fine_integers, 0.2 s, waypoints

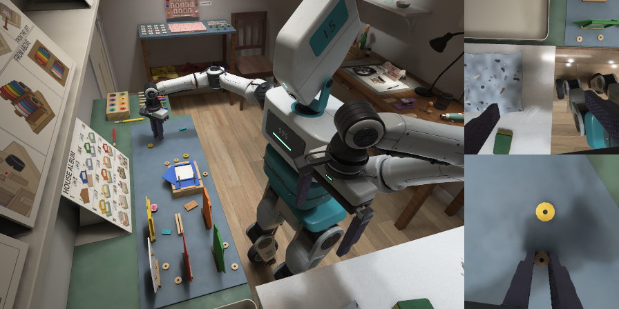R 424 -613 27, 0 -1 -100, 57 -82 1, 21. L 287 334 403, 0 0 -100, 0 -100 0, 128. Base. Camera 634 570 912, -36 -67 -65, -89 45 3
42448,-61332,2694,29887,9307,-25,2084,28695,33394,40312,-31414,-7,-5,12800,0,0,0

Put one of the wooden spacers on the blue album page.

42641,-58998,4332,29713,9853,-15,0,28685,33409,40311,-31416,-7,-8,12800,0,3,1
